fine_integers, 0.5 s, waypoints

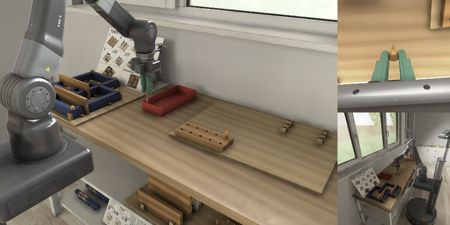R 495 -49 168, 1 -1 -100, 1 -100 1, 15. Base. Camera -284 -813 609, 69 58 -44, 64 -77 0
49544,-4944,16768,31347,164,79,1539,0,0,0

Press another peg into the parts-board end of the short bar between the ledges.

47463,14271,15242,31398,15,61,38,0,-10,-5
